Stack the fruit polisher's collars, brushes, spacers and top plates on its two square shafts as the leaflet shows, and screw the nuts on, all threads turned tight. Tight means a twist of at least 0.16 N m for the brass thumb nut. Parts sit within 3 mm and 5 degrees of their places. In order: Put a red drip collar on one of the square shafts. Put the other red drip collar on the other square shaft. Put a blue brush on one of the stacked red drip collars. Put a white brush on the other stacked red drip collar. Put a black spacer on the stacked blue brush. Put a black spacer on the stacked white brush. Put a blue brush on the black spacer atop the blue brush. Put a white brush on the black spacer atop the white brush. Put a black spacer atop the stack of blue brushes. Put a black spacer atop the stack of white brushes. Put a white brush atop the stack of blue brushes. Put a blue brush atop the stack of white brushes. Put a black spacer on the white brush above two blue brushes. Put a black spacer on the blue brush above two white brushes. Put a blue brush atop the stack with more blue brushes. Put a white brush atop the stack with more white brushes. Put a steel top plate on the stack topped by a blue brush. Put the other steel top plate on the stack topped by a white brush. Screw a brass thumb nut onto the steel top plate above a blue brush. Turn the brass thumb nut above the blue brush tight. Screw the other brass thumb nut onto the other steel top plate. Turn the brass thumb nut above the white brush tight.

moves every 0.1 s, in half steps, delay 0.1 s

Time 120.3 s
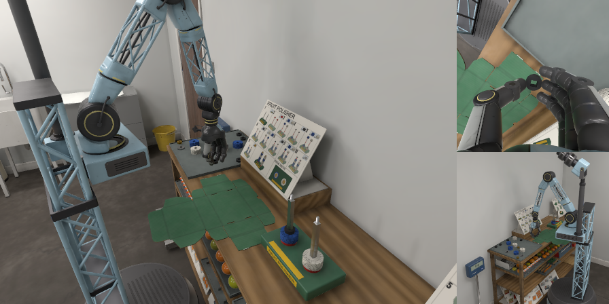C527 R483656547500600500545500589029t500476675i530520677m500527679r470519677e454478516

R547460410498480501500t500507498i500499500m500489497r500499500e480476444
R548462412498480501500e483480444
R546464413500480500500e486484438
R546464413500480500500
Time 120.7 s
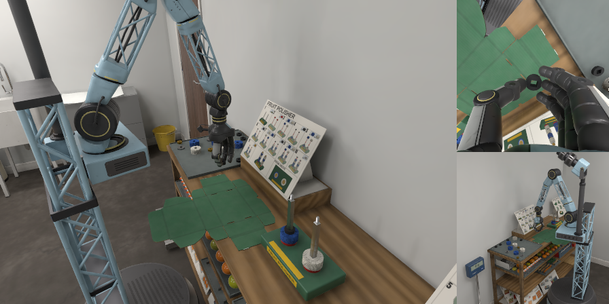C527 R494648528500600500532500595029t500476675i530519677m500527679r470519677e450473502

R546466413498480501500
R550466411498480501500
R549468409500480500500
R550466408500480500500
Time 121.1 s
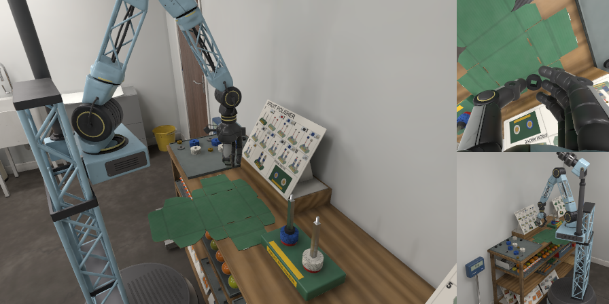C527 R504640510500600500517500599029t500476675i530519677m500527679r470519677e448471488

R550468408500480500500
R550468408500480500500
R549468406499480498500
R549468406499480498500
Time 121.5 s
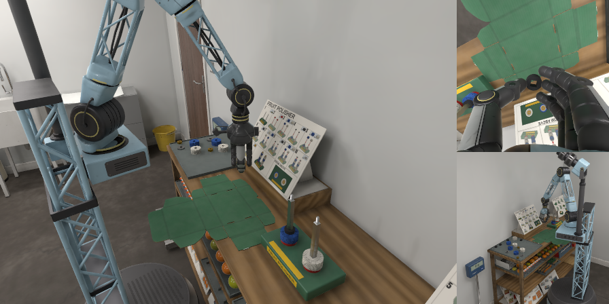C527 R513634492500600501503499600029t500476675i530519677m500527679r470519677e447471479

R550470408498480501500
R550472408498480501500
R550472408500480500500i500499500m500488496r500499500
R549472406499480498500
